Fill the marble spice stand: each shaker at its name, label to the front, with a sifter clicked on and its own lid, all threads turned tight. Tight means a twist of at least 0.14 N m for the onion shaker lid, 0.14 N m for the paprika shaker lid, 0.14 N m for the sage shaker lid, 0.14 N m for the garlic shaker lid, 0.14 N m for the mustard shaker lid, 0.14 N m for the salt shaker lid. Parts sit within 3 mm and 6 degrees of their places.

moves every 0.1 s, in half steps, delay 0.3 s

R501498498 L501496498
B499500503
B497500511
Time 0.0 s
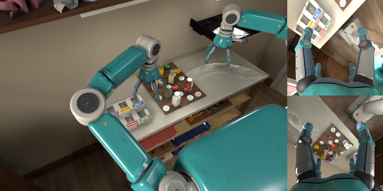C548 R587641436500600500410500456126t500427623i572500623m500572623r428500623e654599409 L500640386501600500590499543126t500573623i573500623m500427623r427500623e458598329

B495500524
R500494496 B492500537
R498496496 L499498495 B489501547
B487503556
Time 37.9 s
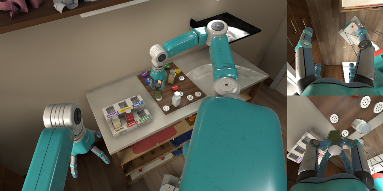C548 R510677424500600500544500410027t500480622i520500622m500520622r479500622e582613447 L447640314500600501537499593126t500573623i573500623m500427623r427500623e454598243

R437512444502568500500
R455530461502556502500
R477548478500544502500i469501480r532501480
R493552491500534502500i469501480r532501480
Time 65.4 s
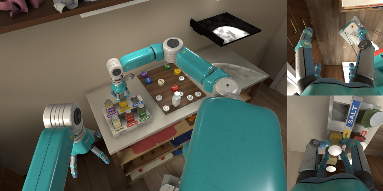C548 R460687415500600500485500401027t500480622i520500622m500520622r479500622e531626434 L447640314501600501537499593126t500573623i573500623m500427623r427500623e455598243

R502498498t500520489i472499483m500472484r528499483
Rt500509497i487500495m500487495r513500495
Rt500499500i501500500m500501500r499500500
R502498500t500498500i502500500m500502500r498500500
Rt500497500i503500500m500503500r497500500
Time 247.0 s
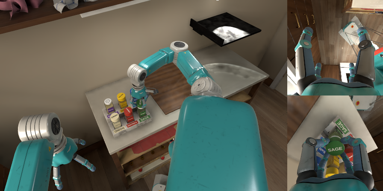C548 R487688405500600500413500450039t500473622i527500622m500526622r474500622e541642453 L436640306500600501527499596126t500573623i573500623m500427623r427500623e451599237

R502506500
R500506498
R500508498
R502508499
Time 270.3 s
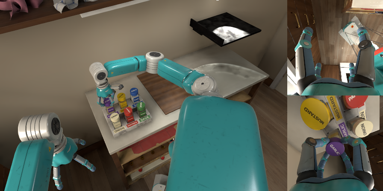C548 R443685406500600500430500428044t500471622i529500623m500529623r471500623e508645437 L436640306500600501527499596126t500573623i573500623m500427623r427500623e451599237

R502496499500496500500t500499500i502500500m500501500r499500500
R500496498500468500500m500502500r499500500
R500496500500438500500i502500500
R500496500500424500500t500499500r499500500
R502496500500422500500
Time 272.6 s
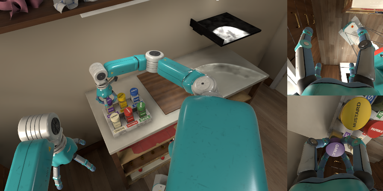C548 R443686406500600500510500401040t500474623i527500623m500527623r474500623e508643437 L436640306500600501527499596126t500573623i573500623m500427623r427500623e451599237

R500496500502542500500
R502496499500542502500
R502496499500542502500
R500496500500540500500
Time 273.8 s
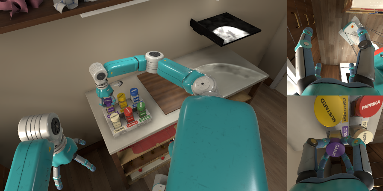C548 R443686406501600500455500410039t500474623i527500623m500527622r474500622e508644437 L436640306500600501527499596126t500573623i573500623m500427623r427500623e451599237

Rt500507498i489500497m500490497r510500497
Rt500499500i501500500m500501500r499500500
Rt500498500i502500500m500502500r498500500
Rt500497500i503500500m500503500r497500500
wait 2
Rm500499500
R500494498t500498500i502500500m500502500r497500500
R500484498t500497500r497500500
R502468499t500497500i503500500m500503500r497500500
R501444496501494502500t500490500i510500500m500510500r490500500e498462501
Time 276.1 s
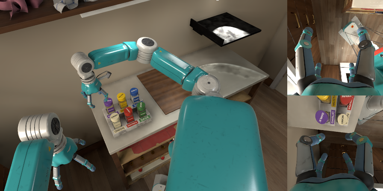C548 R438657385500600501482501402069t500458623i541500623m500541623r459500623e498617424 L436640306500600501527499596126t500573623i573500623m500427623r427500623e451599237

R502504499
hold
hold
hold
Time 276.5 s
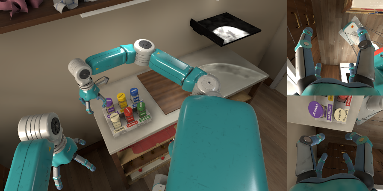C548 R436660380500600500485500401069t500458623i541500623m500541623r459500623e496618421 L436640306500600501527499596126t500573623i573500623m500427623r427500623e451598236

hold
hold
hold
hold
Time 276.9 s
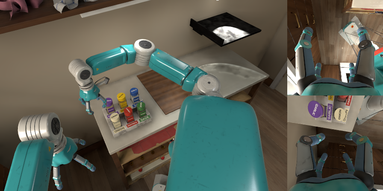C548 R436660380500600500485500401069t500458623i541500623m500541623r459500623e496618421 L436640306500600501527499596126t500573623i573500623m500427623r427500623e451598236

hold
hold
hold
hold
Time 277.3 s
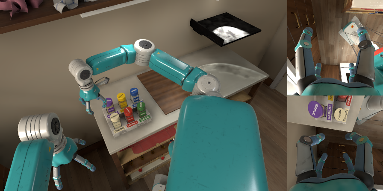C548 R436660380500600500485500401069t500458623i541500623m500541623r459500623e496618421 L436640306500600501527499596126t500573623i573500623m500427623r427500623e451598236

done
